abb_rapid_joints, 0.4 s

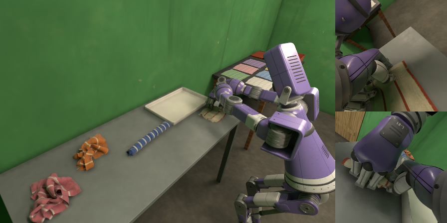R joints 98 30 -50 38 108 -90 -90, 615 -202 865, 0 26 -97, 0 97 26, 7, tips 15 36 125, 21 58 126, 4 58 126, -13 57 121. L joints 116 -20 -94 35 102 -67 -38, 532 -210 866, 0 26 -97, 0 97 26, 7, tips 15 -36 124, 21 -58 125, 4 -58 125, -13 -58 121. Torso joints 370. Base. Camera 20 1061 1702, 53 -64 -56, -75 -66 5
T_ROB_R: MoveAbsJ [97.9,30.2,-49.9,37.6,108.1,-90.3,-89.5], vmax, fine, tool0;
T_ROB_R: g_MoveTo 7.3;
T_ROB_R: Set_thumb [14.9,36.0,124.5];
T_ROB_R: Set_index [21.2,58.1,125.6];
T_ROB_R: Set_middle [4.2,58.4,125.5];
T_ROB_R: Set_ring [-12.9,57.3,121.5];
T_ROB_L: MoveAbsJ [115.8,-19.9,-93.5,35.2,102.1,-67.3,-37.8], vmax, fine, tool0;
T_ROB_L: g_MoveTo 6.9;
T_ROB_L: Set_thumb [15.0,-36.2,124.3];
T_ROB_L: Set_index [20.7,-58.1,125.1];
T_ROB_L: Set_middle [3.9,-58.2,125.1];
T_ROB_L: Set_ring [-12.9,-57.9,121.4];
Set_torso [370.0];
Set_base [0.0,0.0,0.0];

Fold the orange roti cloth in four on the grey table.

T_ROB_R: MoveAbsJ [98.3,30.0,-49.9,36.6,108.0,-90.7,-90.2], vmax, fine, tool0;
T_ROB_R: g_MoveTo 23.2;
T_ROB_R: Set_thumb [14.9,26.6,124.5];
T_ROB_R: Set_index [21.1,67.1,125.3];
T_ROB_R: Set_middle [4.4,67.5,125.2];
T_ROB_R: Set_ring [-12.9,67.7,121.5];
T_ROB_L: MoveAbsJ [115.6,-20.9,-93.4,33.6,102.1,-67.4,-38.4], vmax, fine, tool0;
T_ROB_L: g_MoveTo 24.2;
T_ROB_L: Set_thumb [15.1,-26.1,124.3];
T_ROB_L: Set_index [20.9,-67.1,125.3];
T_ROB_L: Set_middle [3.8,-67.9,125.2];
T_ROB_L: Set_ring [-12.9,-68.0,121.6];
Set_base [0.0,0.1,0.0];
